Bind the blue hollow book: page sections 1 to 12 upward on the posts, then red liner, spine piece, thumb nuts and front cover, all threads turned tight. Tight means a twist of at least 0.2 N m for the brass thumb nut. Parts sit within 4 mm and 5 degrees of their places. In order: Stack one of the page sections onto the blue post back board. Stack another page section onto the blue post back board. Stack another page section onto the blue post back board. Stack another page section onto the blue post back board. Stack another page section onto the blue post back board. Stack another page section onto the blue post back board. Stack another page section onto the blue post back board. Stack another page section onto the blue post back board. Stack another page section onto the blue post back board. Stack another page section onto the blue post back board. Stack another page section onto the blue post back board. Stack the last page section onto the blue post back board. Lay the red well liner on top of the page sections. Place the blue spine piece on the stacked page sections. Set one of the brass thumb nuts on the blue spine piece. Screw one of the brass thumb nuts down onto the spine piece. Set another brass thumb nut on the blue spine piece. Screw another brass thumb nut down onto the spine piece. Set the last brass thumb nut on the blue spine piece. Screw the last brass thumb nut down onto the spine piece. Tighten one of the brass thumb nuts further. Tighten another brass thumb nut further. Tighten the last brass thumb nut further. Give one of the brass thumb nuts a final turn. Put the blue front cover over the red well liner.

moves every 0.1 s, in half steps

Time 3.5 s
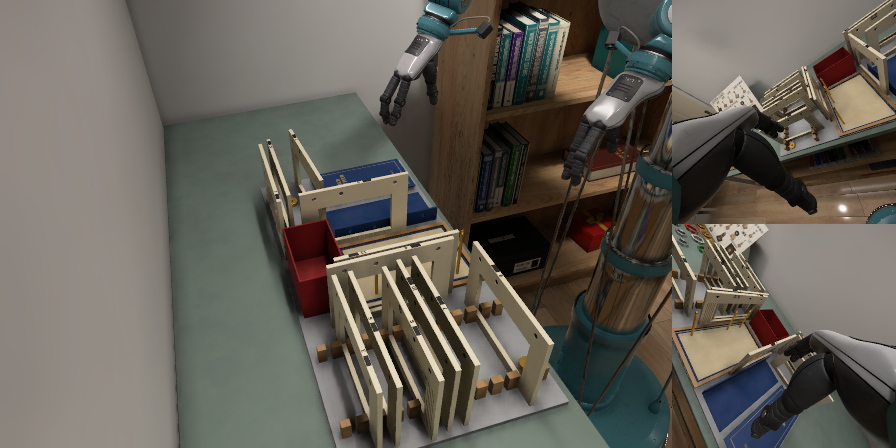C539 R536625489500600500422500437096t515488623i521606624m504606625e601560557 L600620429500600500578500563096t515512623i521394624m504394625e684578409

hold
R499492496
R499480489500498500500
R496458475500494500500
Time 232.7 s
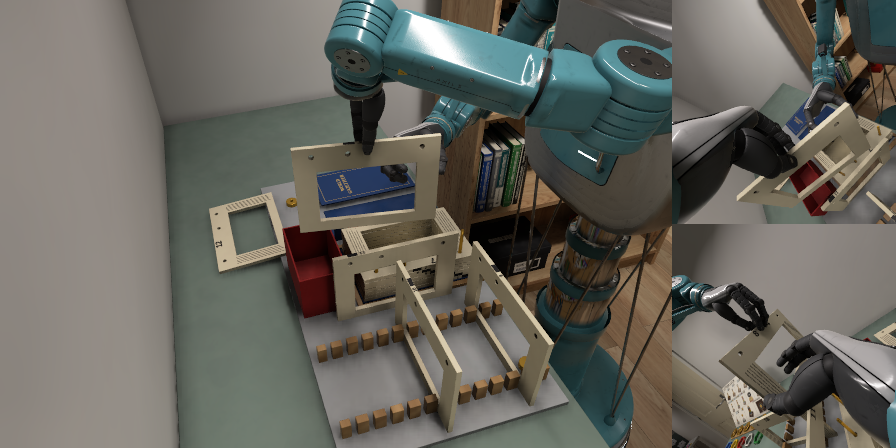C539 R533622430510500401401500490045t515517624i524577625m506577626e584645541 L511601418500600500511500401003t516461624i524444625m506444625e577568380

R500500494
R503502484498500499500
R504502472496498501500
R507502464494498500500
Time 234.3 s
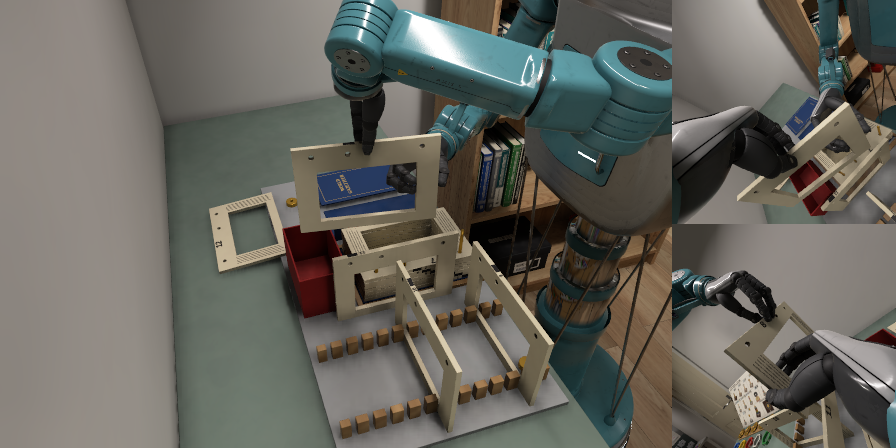C539 R534622422512496401401499488030t515525624i524570625m507570625e584647534 L511601418500600500511500401003t516461624i524444625m506444625e577569380

Rt501518495i499493498m499492497
Ri499491498m499490497
hold
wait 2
Lt500492497i499505498m500504498
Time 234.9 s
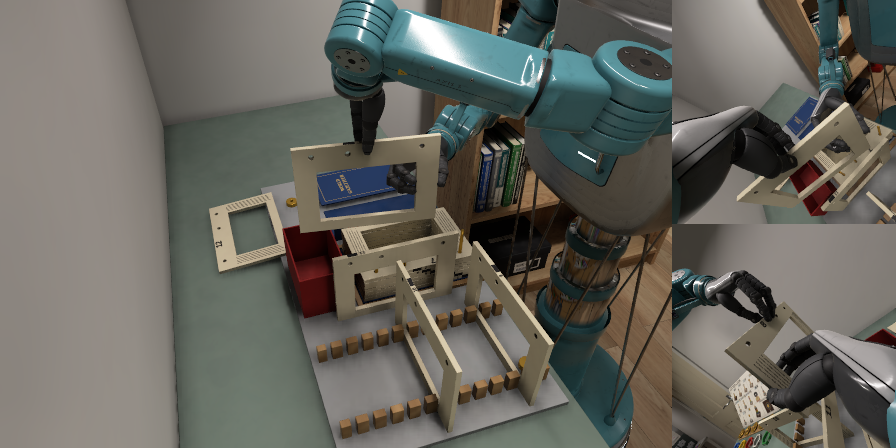C539 R534622422512496401401499488029t515526624i524569625m506569625e584647534 L511601419500600500511500401003t516462624i524444625m506444625e577569380

Lt501500500i500501500m500501500
Lt500501500i500499500m500499500
Lt500501500i500498500m500498500
Lt500501500i500497500m500497500
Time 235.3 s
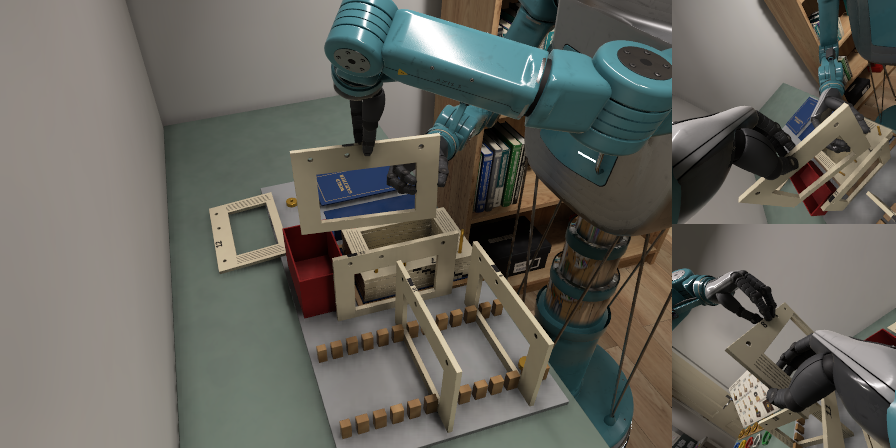C539 R534622422512496401401499488029t515525624i524569625m506569625e584647534 L511601418500600500511500401007t516464624i524442625m507442625e577569380

Lt500502500i500497500m500497500
Lt500506500i500494500m500494500
hold
hold
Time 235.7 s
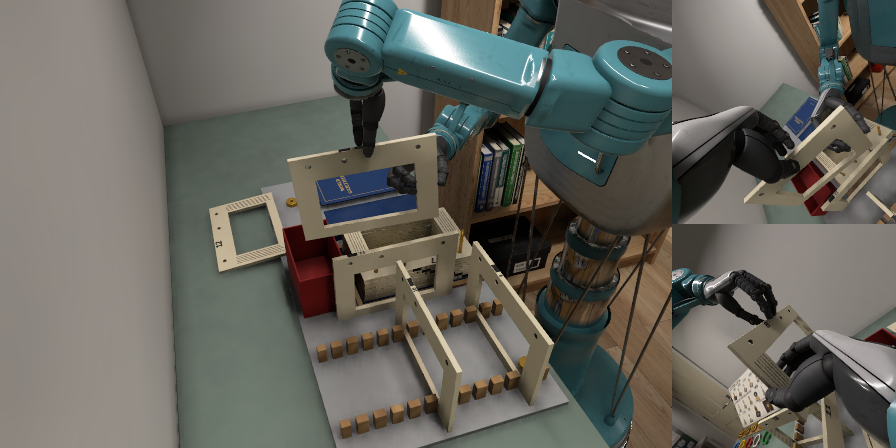C539 R534622422512496401401500488029t517525624i523570625m506568625e584647534 L511601418500600500511500401018t515469624i524436625m507436625e577568380

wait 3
Rt498517495m500492497
L500496500
L500484500
L500464500e499476510
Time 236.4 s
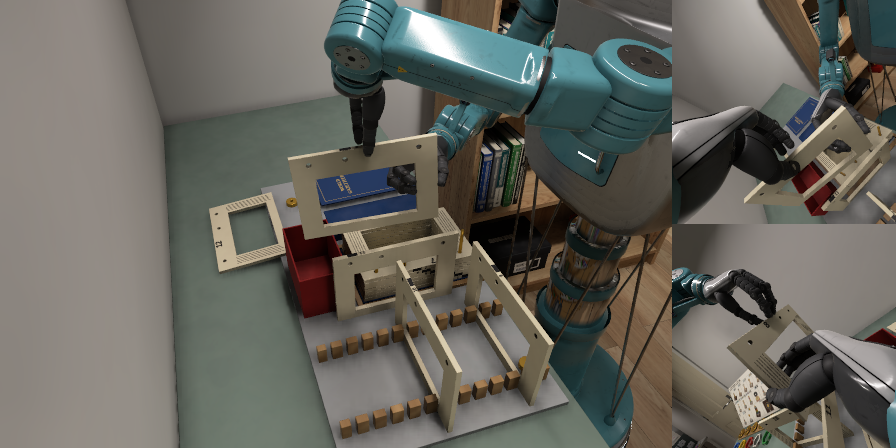C539 R534622422512496401401500488029t516525624i523569625m506568625e584647534 L511600418500600500511500401019t515470624i524436625m507436625e577568380

R503500503504500501500 L503458497500496500500e504472501
R506500508511500503500 L509468492500490500500e515480479
R509502513520498504500 L517488486500480500500
R509504517528496504500 L525502480500470500500
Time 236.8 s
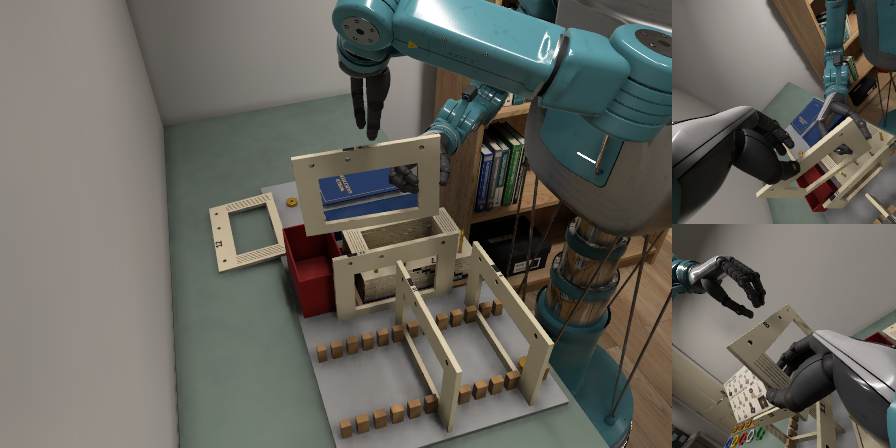C539 R535623423512501401401499488029t516525624i523569625m506568625e582646536 L512593417500600500516500401019t515470624i524436625m507436625e580564376

R513506521534496506500e453466536 L530512478500466500500
R514506523538496507500 L532514476502464501500
R513506525538496507500 L534514477502462501500
R514506523538496507500 L532514476501462498500
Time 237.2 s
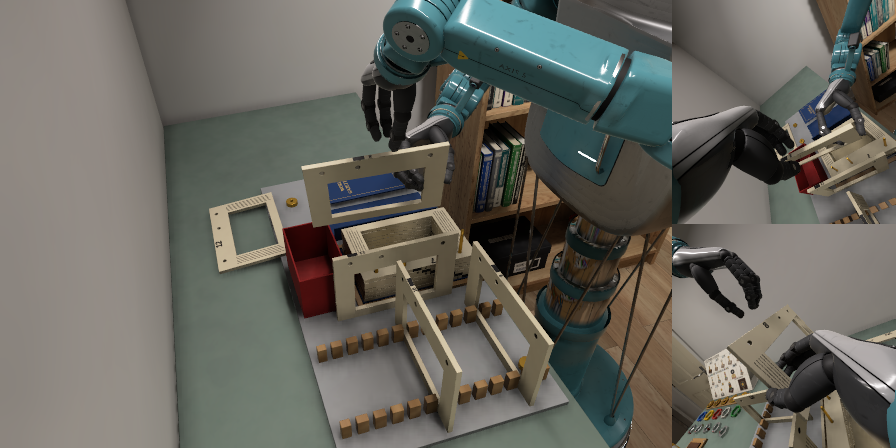C539 R538625428514530406401499485029t516525624i523569625m506568625e572640543 L520596412500600500544500410019t515470624i524436625m507436625e590565361

R514504521535496509500 L532514476501464498500
R514506521535496509500t498517496i499492499 L532512478500464500500
R514508521537496509500 L532514476500464500500
R514506521537496509500 L532514476502462501500
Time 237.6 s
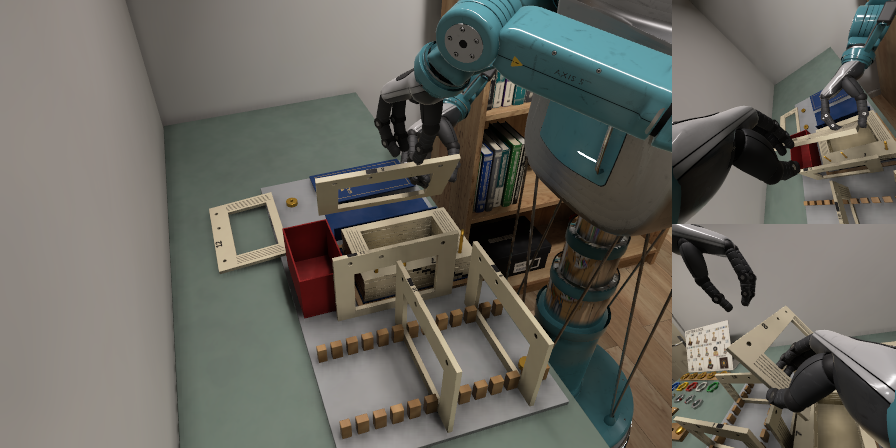C539 R541628434514554417402498482029t515525624i523570625m506569625e565634544 L526599407500600499566500425019t515470624i524436625m507436625e601566352

R514506521537498509500e462470488 L532514476502462501500
R515506519537498509500 L532512478500464500500
R515508519538496507500 L532512478500464500500
R515508519535496509500 L532514476501462498500
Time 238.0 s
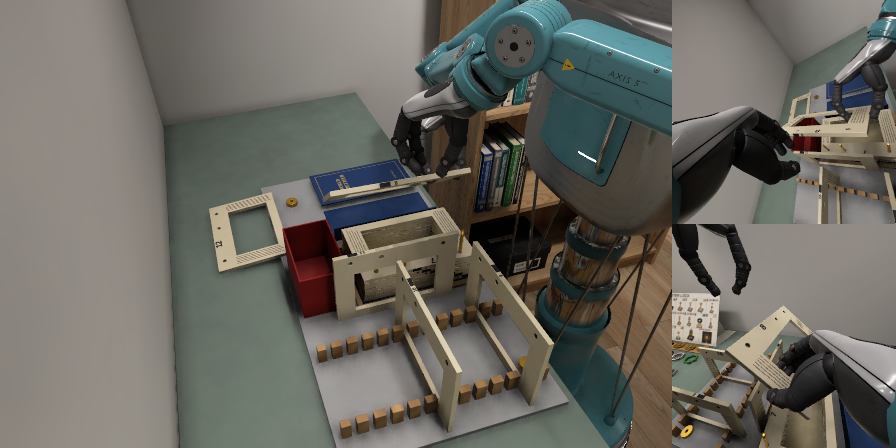C539 R544630439512575435402498480029t514525624i523569625m506569625e557628540 L533602402499600500584500446019t515470624i524436625m507436625e610565346

R515508519537496509500 L532512476501462498500
R515508519537498509500 L532512476500462500500e538494484
R515508519537498509500 L532514476500462500500e535492488
R515508519536496511500 L532514476500464500500
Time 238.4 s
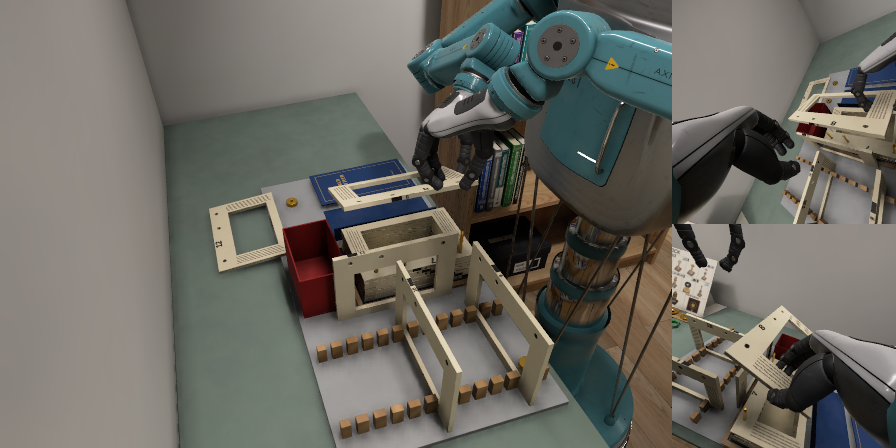C539 R547633443508589455403497477029t514525624i523569626m506569625e552624533 L539604398499600500595501469019t515470624i524436625m507436625e618565342

R515508519536496511500 L532514476500464500500
R516510517534498510500 L532514476500462500500
R516510517533498510500e486476464 L532514476501462498500
R514512515531498509500e471452470 L532514476499462498500
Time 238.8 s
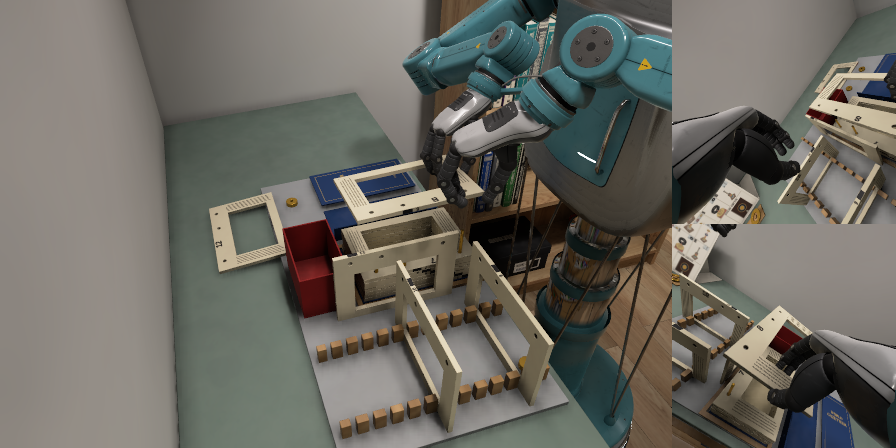C539 R550635448502598479403496474029t513525624i523569626m506569625e549620525 L546607393499600500600501496019t515470624i524436625m507436625e624565340

R511522512525498508500e463438483 L532512478498464499500
R505536510517500505500e475452494 L529512480500466500500
R502546507508500502500e490482505 L524510484500472500500
R501552502e503508511 L516508490501482498500
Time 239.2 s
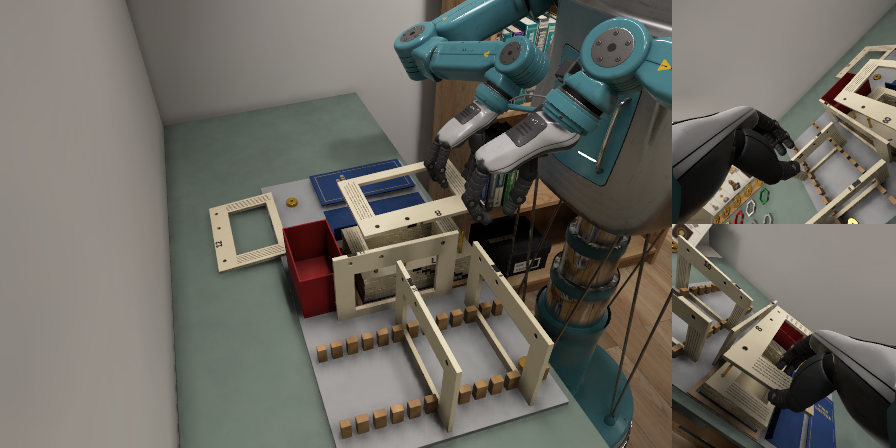C539 R552643451497600496404496473029t513526624i523569626m506570625e544611523 L553610388499600500597501524019t515470624i524436625m507436625e628566339

R500554500e509518513 L508504494501490498500
R500548500t503517496
R500536500
R500522500
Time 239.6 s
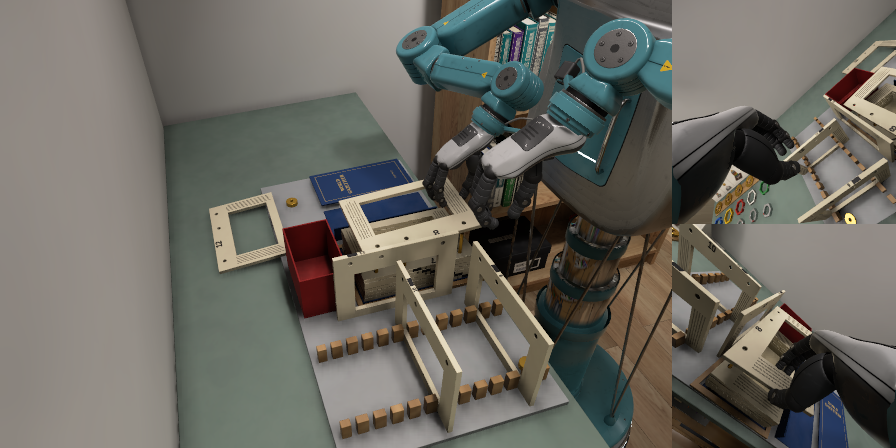C539 R552653451497600495404496473029t513526624i523569626m506570625e546614526 L554611387500600501596500528019t515470624i524436625m507436625e628566339

R500510500
hold
hold
hold
hold
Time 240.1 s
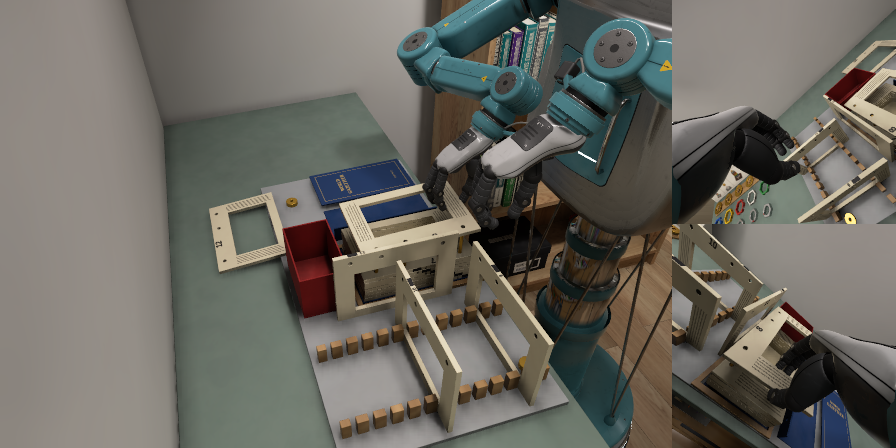C539 R552654451497600495404496473029t514526624i523569626m506569625e546615526 L554611387500600500596500528019t515470624i524436625m507436625e628566339

hold
R500494500
R500490500
R500490500
R500492500
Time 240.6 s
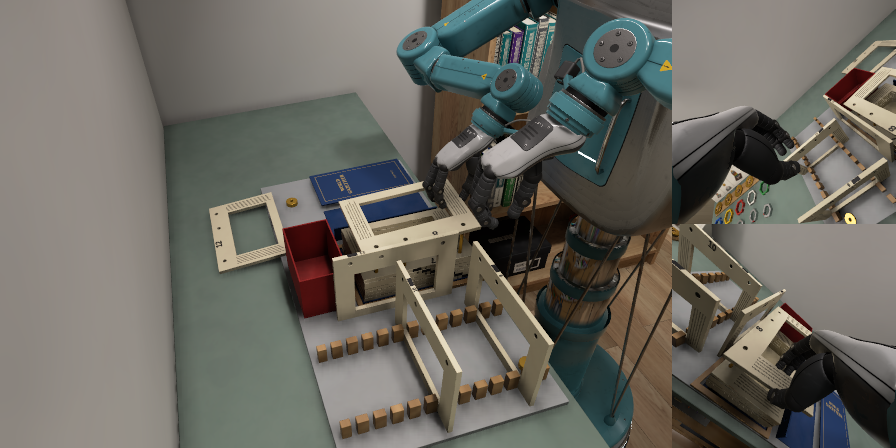C539 R552653451497600495404496473029t514526624i523569626m506569625e546615526 L554611387500600500596500528019t515470624i524436625m507436625e628566339

hold
R502500501496500501500
R502504501494500500500
R501506502492500500500
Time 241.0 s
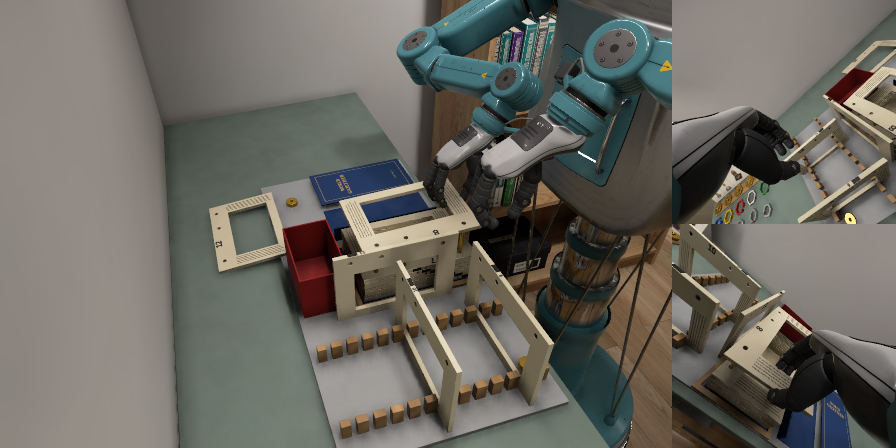C539 R552653451497600493404496473029t514526624i523569626m506569625e546615527 L554611387500600501596500528019t515470624i524436625m507436625e628566339

R502506501491502501500
R502506501491502501500
R500504500t503517496i499491498
hold
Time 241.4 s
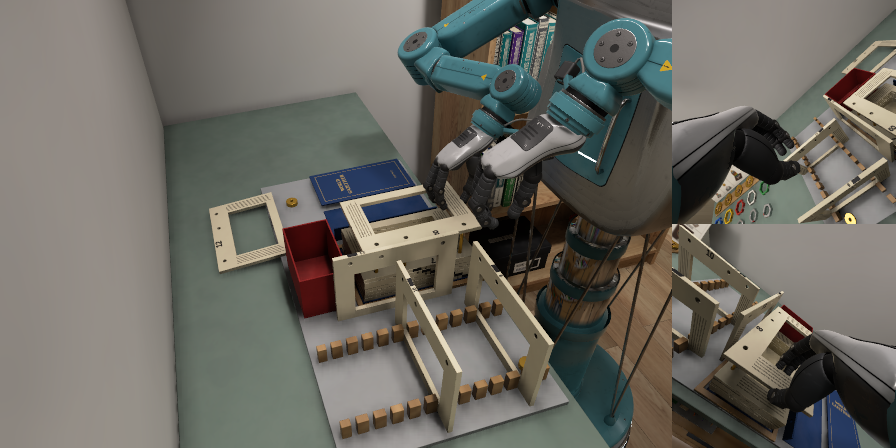C539 R553654451497599488404494474029t514526624i523569626m506569625e547616529 L554611387500600501596500528019t515470624i524436625m507436625e628566339

hold
hold
hold
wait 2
R500500500498500499500
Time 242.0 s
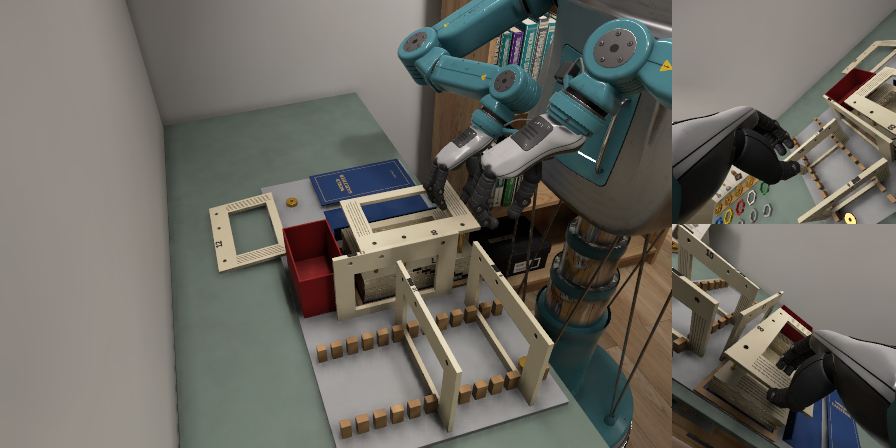C539 R552654451497599488404494474029t515526624i523570626m506569625e547616530 L554611387500600500596500528019t515470624i524436625m507436625e628566339

R500500500498498499500
hold
R500498500498496501500
hold
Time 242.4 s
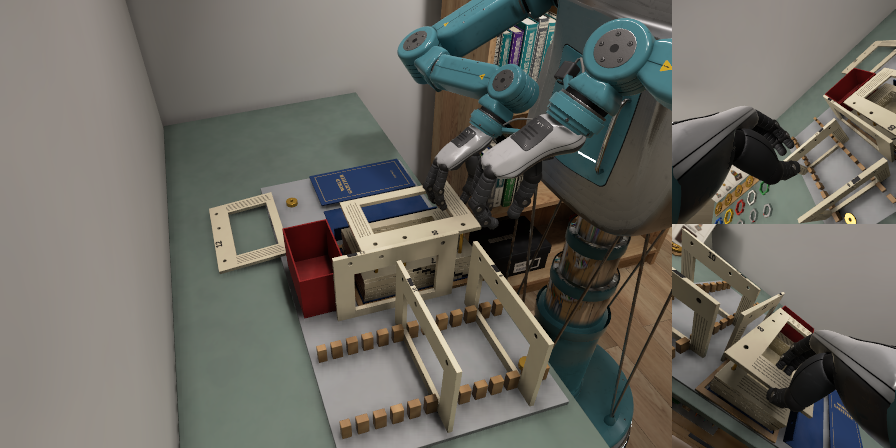C539 R552654451498599486404494472029t515526624i523570626m506569625e547616531 L554611387500600501596500528019t515470624i524436625m507436625e628566339

hold
hold
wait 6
R499500502
hold
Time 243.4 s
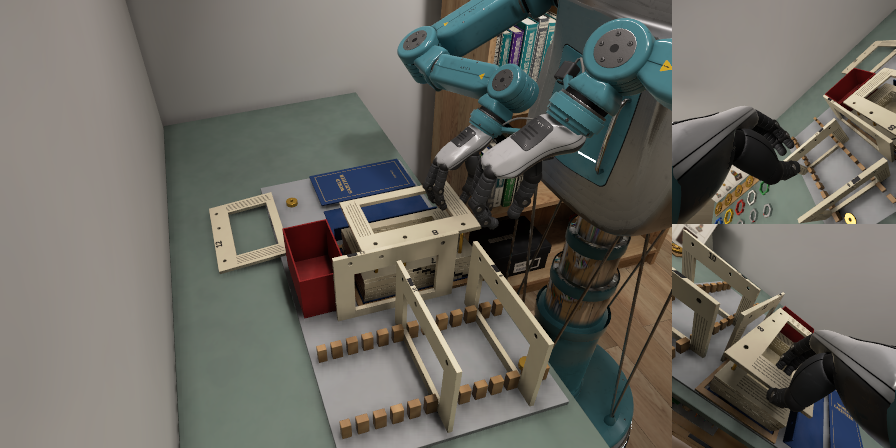C539 R552654451498599486404494472029t515526624i523570626m506569625e547616531 L554611387500600500596500528019t515470624i524436625m507436625e628566339

R500502500500498500500
R500504500
R500510500
R500514500
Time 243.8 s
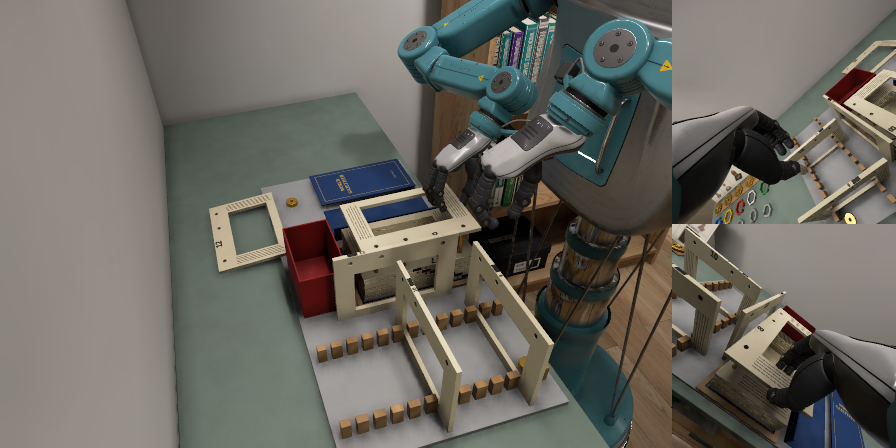C539 R552655451498599486404494471029t515526624i523570626m506569625e547616532 L554611387500600500596500528019t515470624i524436625m507436625e628566339

R502516501t501516496i499490497m500491497
R502514501
R500510500
hold
